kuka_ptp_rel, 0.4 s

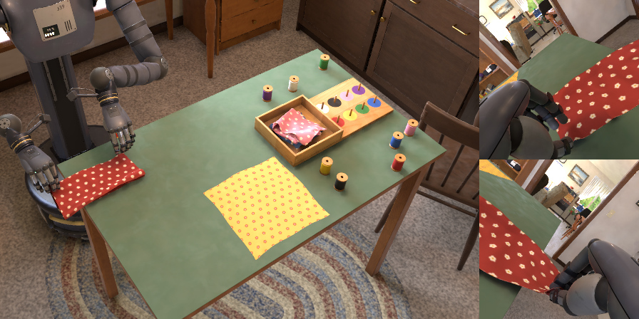R joints 37 64 -58 120 5 -46 71, 551 -248 26, 46 6 -88, 88 12 47, 0, tips 12 42 124, 17 51 126, 4 51 125, -13 47 122, -28 49 109. L joints 36 10 -53 111 -2 -85 51, 531 -32 41, 29 -11 -95, -95 13 -30, 17, tips 15 -31 124, 21 -62 125, 4 -63 125, -13 -63 122, -28 -65 109. Torso joints 641. Base. Camera 1648 -442 1310, -51 42 -75, 59 80 4

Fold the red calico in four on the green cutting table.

L: PTP_REL {A1 5.10, A2 -0.45, A3 2.45, A4 -2.97, A5 11.40, A6 -3.11, A7 -4.12}
L: GRIP(7.4)
L: SET_thumb({thumb_x 0.6, thumb_y -3.4, thumb_z -0.6})
L: SET_index({index_x 0.0, index_y 2.2, index_z -0.5})
L: SET_middle({middle_x 0.0, middle_y 2.1, middle_z -0.5})
L: SET_ring({ring_x 0.1, ring_y 1.8, ring_z 0.1})
L: SET_little({little_x -0.1, little_y 0.4, little_z 0.0})
